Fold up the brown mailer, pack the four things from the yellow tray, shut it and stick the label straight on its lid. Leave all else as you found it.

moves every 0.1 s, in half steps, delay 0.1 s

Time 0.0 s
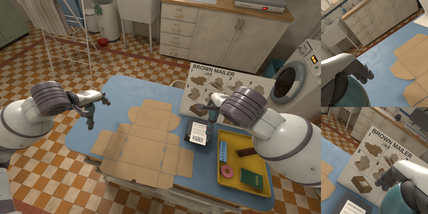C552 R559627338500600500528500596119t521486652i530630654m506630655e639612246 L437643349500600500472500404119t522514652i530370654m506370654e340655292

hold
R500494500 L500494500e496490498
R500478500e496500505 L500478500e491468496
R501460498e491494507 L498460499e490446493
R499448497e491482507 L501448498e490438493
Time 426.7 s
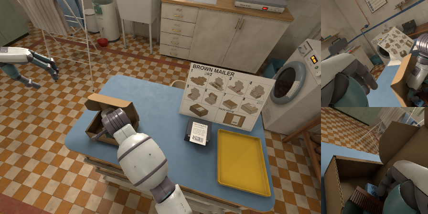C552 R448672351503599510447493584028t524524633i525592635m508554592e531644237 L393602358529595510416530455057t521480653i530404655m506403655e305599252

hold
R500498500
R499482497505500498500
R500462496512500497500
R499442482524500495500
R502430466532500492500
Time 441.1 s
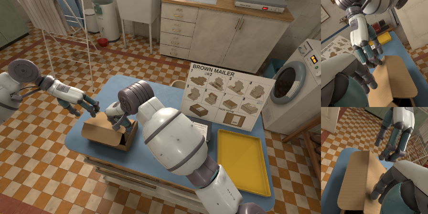C552 R467642333511599493419513556041t521527653i530588654m506589655e557615245 L422640347519598496402519506060t522482653i530402655m506402654e327617265

hold
R504502500504492506500i500502500 L502504490499502497500
R504502500506490507500i500502500 L501504487500502496500
R496494498493514486500 L498494519502498505500
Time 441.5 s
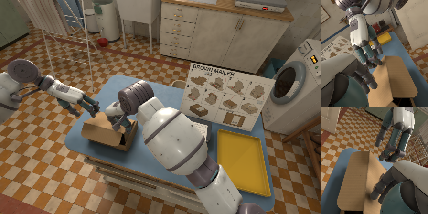C552 R466642333511599494418513556042t521527653i530588655m506589655e557615244 L422640347519598496402519506060t522482653i530402655m506402654e327618265

R483482499478544464500 L501478559503494519500
R474476504467568462500 L516474590503494528500
R476484505462582473500 L539486595500496530500
R484488506467592495500e463462534 L575504574497502523500
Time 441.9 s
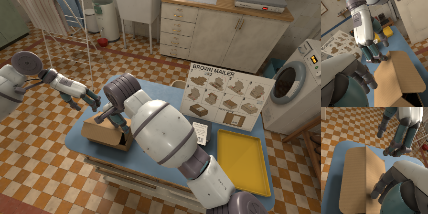C552 R465639332522595478436531571042t521527653i530590655m506589655e550608252 L423637356510599498401510504060t522482653i530402655m506402654e334614272

R495492502482594516500e508488501 L604522543494506513500
R503500493517586531500i500499500e559540454 L615536521492510508500
R499510482548574536500e581584418 L612536514493512506500
R497510481545548526500e563570429 L608544512492512503500
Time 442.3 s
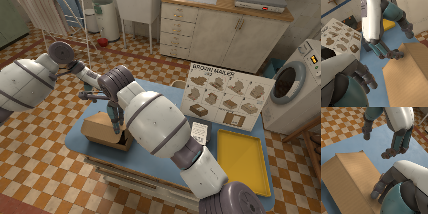C552 R461638332493592461486538591042t521527653i530590655m506589655e550607252 L440641367499600493400499508060t522482653i530402655m506402654e357610286

R496504489523520512500 L602554511493510501500
R496502500506504502500 L576574507494508499500
L542590499497504501500
L514586493
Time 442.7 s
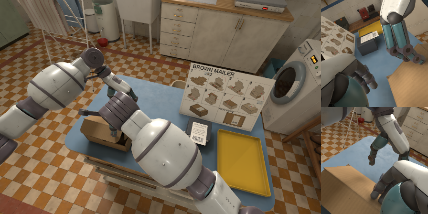C552 R461639330477596484504517598042t521527653i530589655m506589654e558616243 L461652369497599487401499515060t522482653i530402655m506402654e378611292

L502568490e498524488
L500540491
L499518497
hold
